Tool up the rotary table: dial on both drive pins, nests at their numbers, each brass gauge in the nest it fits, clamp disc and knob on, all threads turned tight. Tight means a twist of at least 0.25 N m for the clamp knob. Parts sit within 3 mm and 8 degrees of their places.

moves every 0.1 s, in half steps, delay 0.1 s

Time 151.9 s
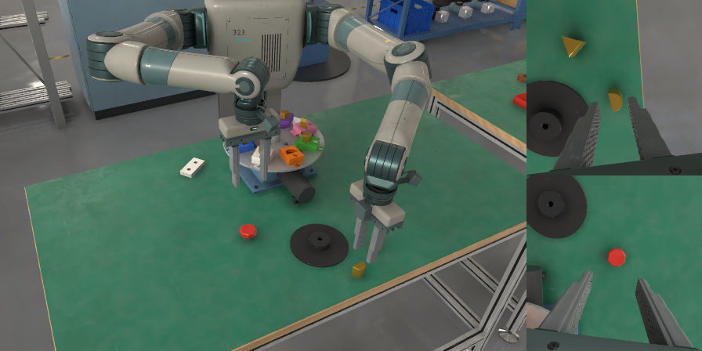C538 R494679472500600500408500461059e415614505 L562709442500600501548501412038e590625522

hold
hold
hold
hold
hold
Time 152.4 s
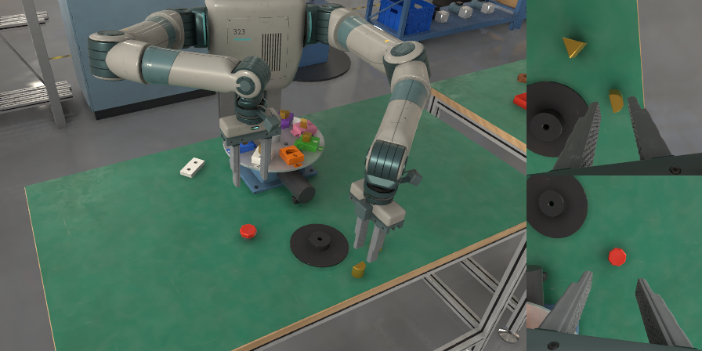C538 R494679472500600500408500461059e415614505 L562709442500600501548501412038e589626522

hold
hold
R482496503 L498514500500496500500
R460492507 L494530496498492500500
R424486511 L492550492498488500500
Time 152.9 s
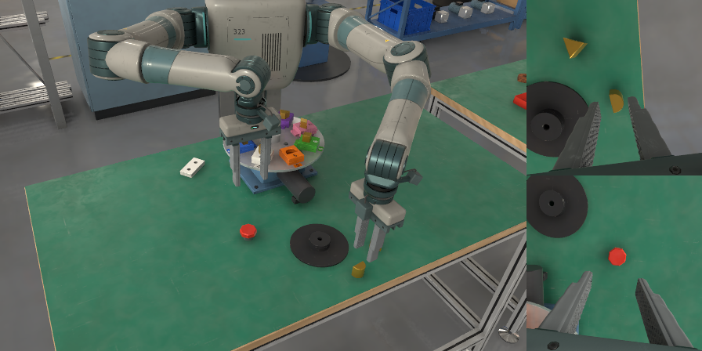C538 R494679472500600500408500461059e415614505 L562709442500600500549501413038e589626522

R394484514 L490560492498488498500
R376486514 L492560496500492498500
R374492514 L496548498
R400504513e419508533 L498530502
R432514510 L500514504500500500463
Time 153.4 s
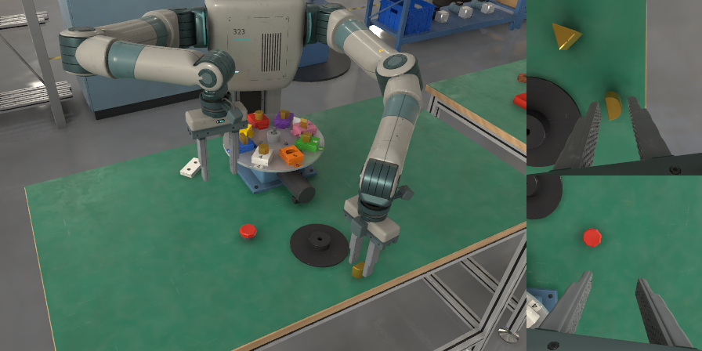C538 R473677474501600499408500461059e396615511 L561720440500600500555500416038e585633520

R464514507
hold
hold
hold
hold
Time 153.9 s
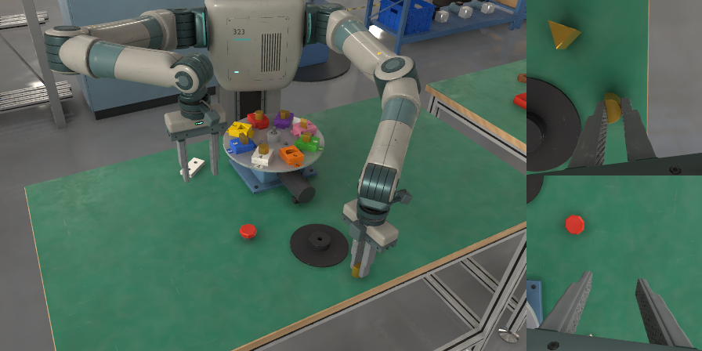C538 R464679475500600500408500461059e388616514 L561722440500600500555500416019e585635520

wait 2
L502496502
L502482502
L500462504
L498432506498504500500
L494412514498512500500
L485408535500534502500
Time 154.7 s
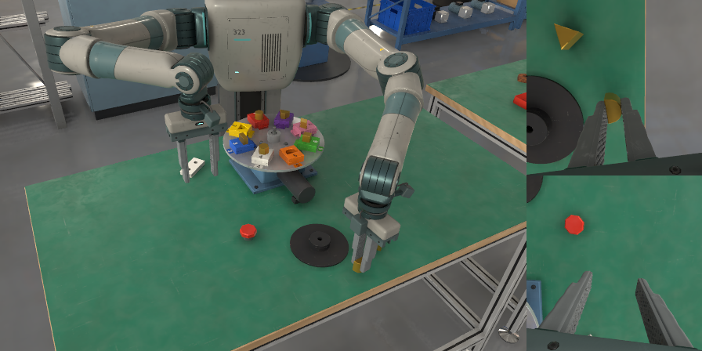C538 R464679475500600500408500461059e388616514 L561716440500600500554500416019e586632520

L476420557500558502500
L467438577502580500500
L463452585502590500500e549456528
L461460589502596500500e541460525
L459464591502598502500
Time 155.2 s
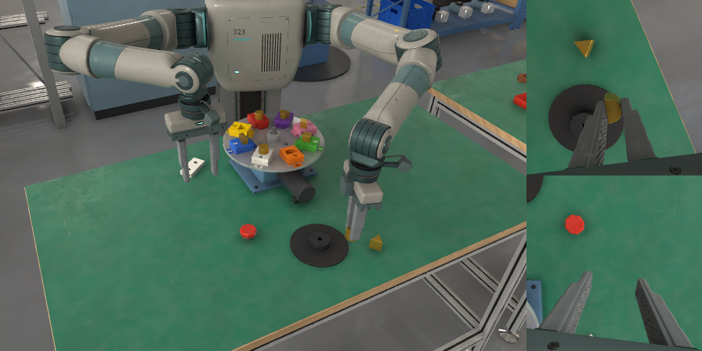C538 R464679475500600500408500461059e388616514 L555702453500600499509499400019e596619526

L459466591502600502500
L459466591502598500500
L459466591502598500500
L459466591502598500500
L459466591502600500500e519482515
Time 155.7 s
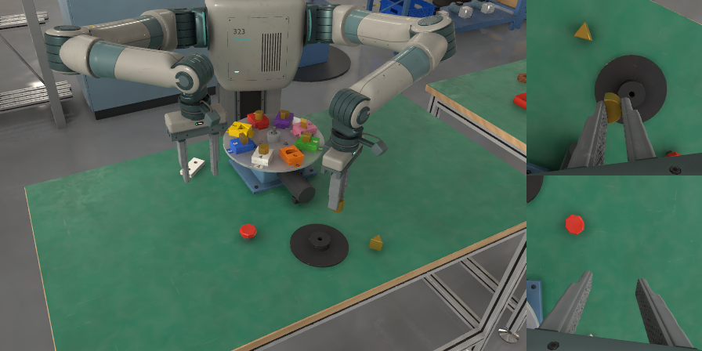C538 R464679475500600500408500461059e388616514 L546695471500600499441500419019e605612531

L459468591502600500500e514482514
L459468591502600500500e510484512
L459466591502598500500e510488510
L459466591502598500500e506488508
L459468591502598500500e502490504
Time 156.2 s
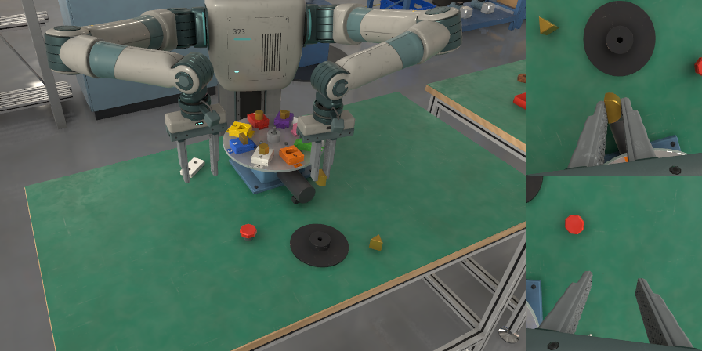C538 R464679475500600500408500461059e388616514 L537688490500600499402500478019e609608535

L459468591502598500500e498492502
L459466589502598500500e496492500
L459466589502598500500e492492498
L459468589502598502500e490492496
L459474589502596500500e486494492
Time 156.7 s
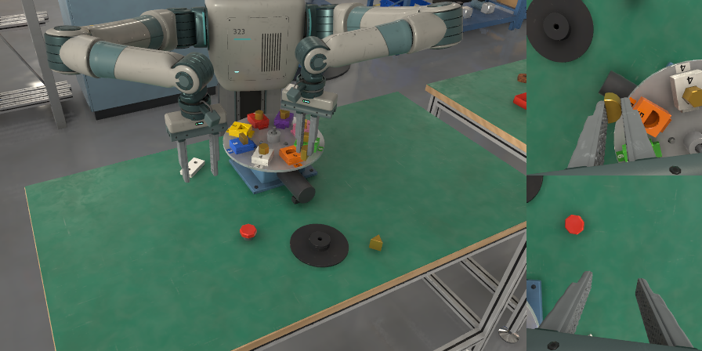C538 R464679475500600500408500461059e388616514 L529681508500600500412500548019e609605536

L461482585502592500500e480498489
L468508571500576500500e486512486
L478532553500556500500
L487548532502534502500
L495548516
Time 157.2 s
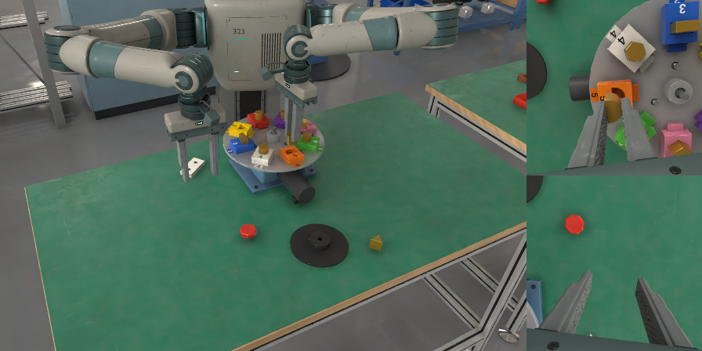C538 R464679475500600500408500461059e388616514 L522682523500600500452501588019e605605534

L498534508
hold
L500504504
hold
hold
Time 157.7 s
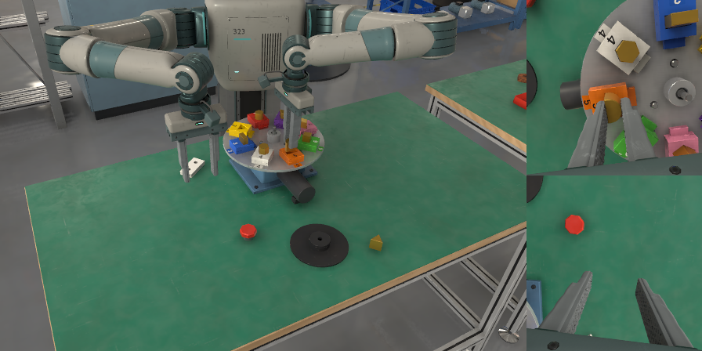C538 R464679475500600500408500461059e388616514 L521688524500600501456499590019e605610532

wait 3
R502498502 L502498502
hold
hold
L504500502498500498500
L506504502
L506506504
L504510502
L502510502
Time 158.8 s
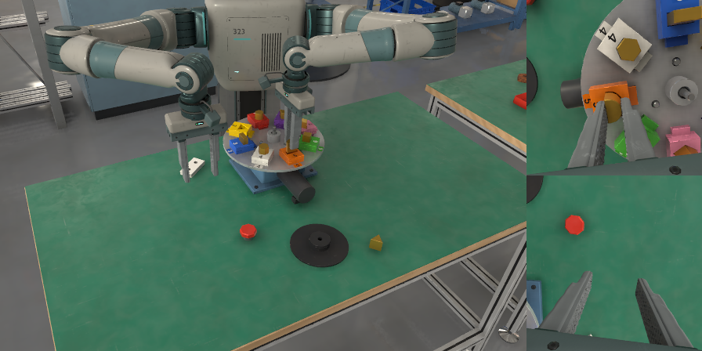C538 R464679475500600500408500461059e389616514 L522689524501600500456500590019e605611532

L502512502
L502512502
L502514502
L502512502
L502510502
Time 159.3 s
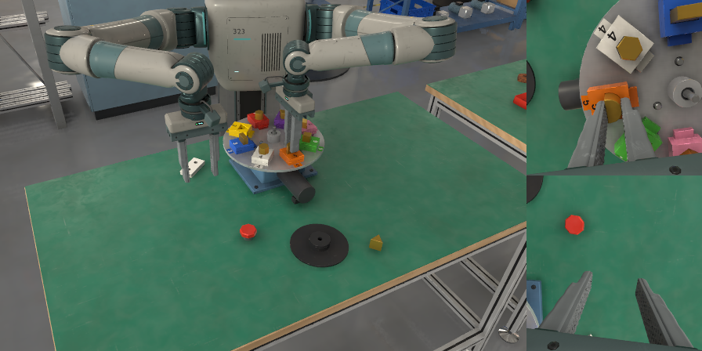C538 R464679475500600500408500461059e389616514 L522692524500600500456500590019e606613532

L502508502
hold
hold
L502504502500500500512
L502500502
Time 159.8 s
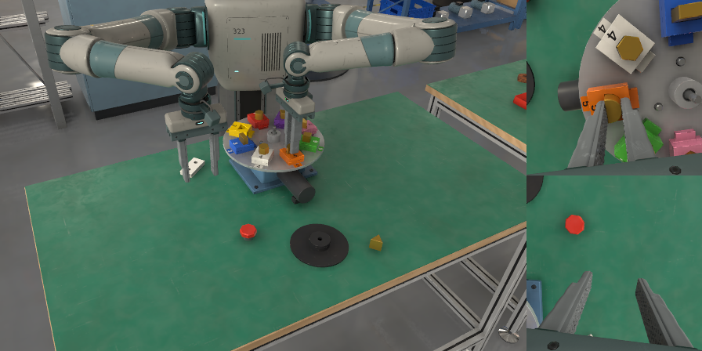C538 R464679475500600500408500461059e389616514 L522693524500600499456501590019e606613532

hold
L500490504
L500476504e498482504
L502460500502498500500e500472508
L512446488502492500500
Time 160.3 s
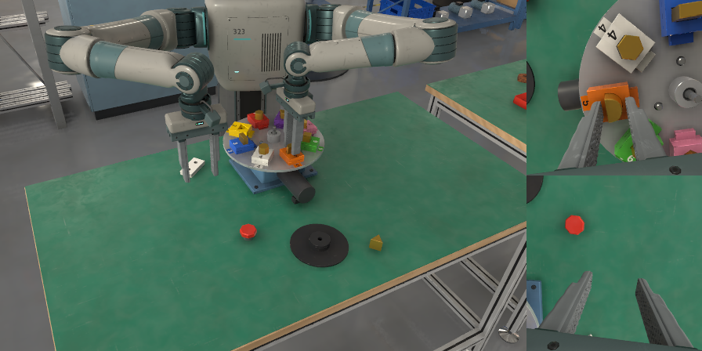C538 R464679475500600500408500461059e389616514 L522692524500600500456500590031e606613532

L527444473500482500500
L550468446500468500500
L573498419500452500514
L589528401500442500500e547530522
L598544389500436500500e545536520
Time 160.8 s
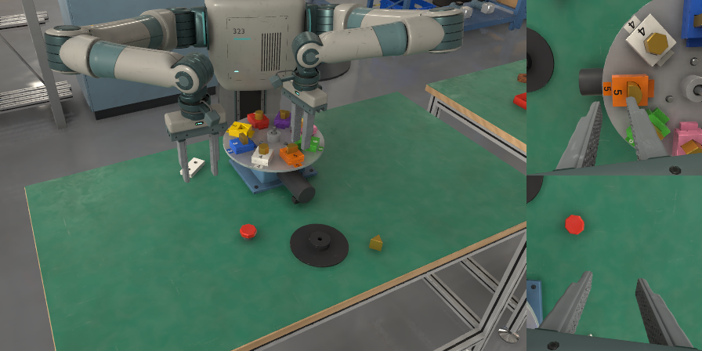C538 R464679475500600500408500461059e388616514 L529684516500600500442500581046e611609536

L600552386498434498500
R500498504 L602556386498432498500
L602558384498432498500
L602558384498432498500
L602558384498434498500e500538492
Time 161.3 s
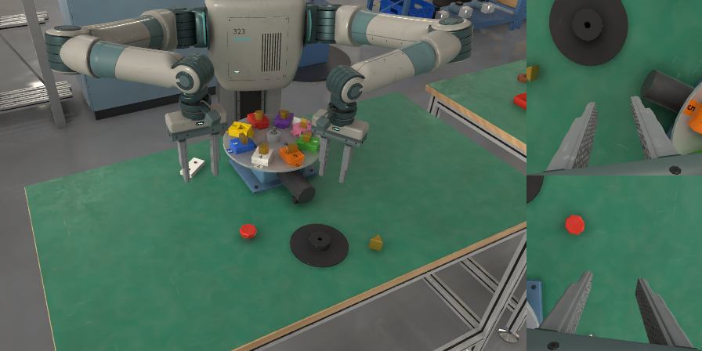C538 R464679475500600500408500461059e388616514 L550695492500600501411499545045e619617540

L600558386498434498500
L592558395498438498500
L581560407496446498500
L560556432496460498500
L539548457496474498500
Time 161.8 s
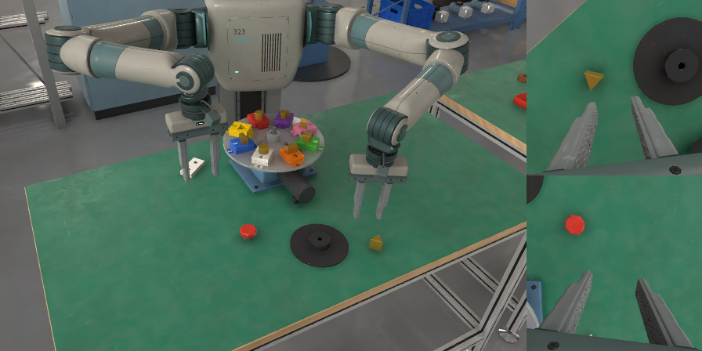C538 R464679475500600500408500461059e388616514 L570707469500600502400500501045e618626537

L519530477
L508514492
hold
hold
hold
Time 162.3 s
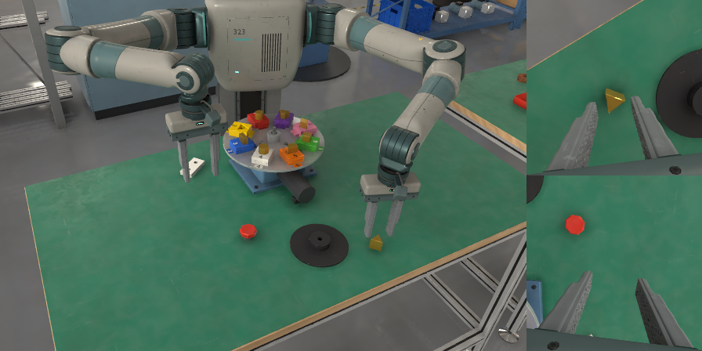C538 R464679475500600500408500461059e388616514 L575714463500600501401500489045e617630536

L496516502
L494532502
L494544502
L496544500
L498530502
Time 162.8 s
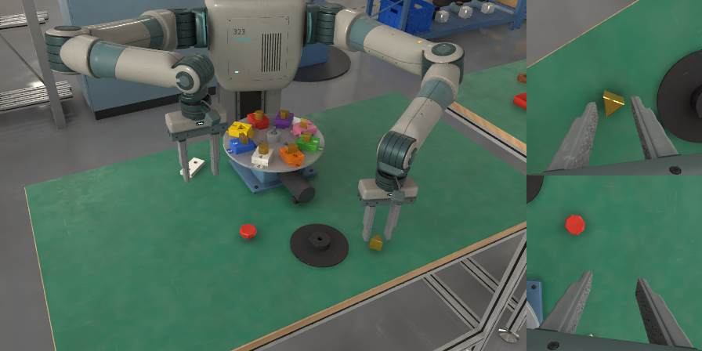C538 R464679475500600500408500461059e388616514 L574718463500600500401500489045e617632535

L500516502498498500460
L500504502498498500460
L500498502500500500460
L500498502500500500490
L500498502500500500490
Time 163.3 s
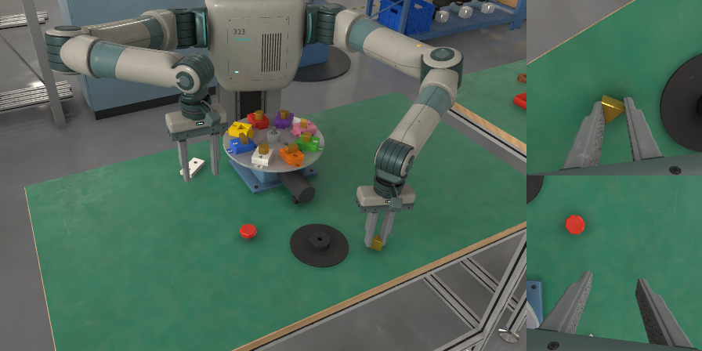C538 R464679475500600500408500461059e388616514 L574722463500600500401500489026e616635535

L500498502500500500490
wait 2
L500494502
L500480502
L498458502
L492428508
L483406521500496500500e502448506
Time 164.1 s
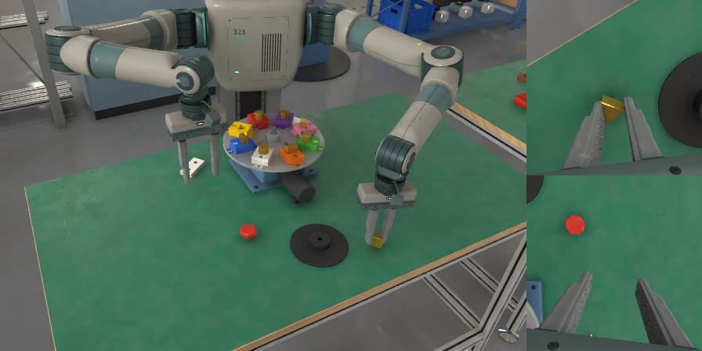C538 R464679475500600500408500461059e388616514 L574719463500600500401500489026e617633535

L458398545500492500500e506438512
L430404572500486500500e506438514
L409418595500482500500e502442512
L400430606502480500500
L396436612502478502500
